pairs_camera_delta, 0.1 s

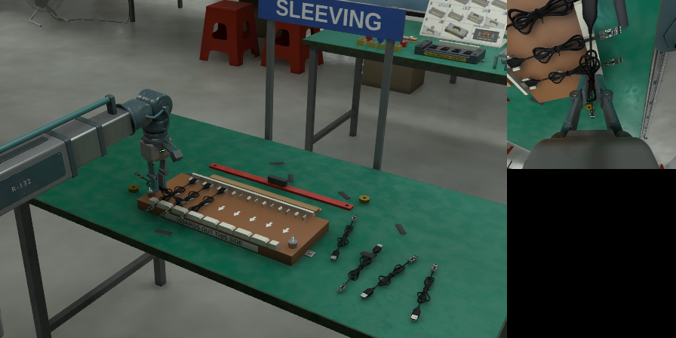R -255 41 1734, -2 89 45, -72 30 -62, 13. Base. Camera 903, 1 -89 -45

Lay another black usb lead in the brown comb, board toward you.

position x=+55 y=+8 z=-15 rotation rx=+0.2 ry=-32.8 rz=-17.2 grip=-13
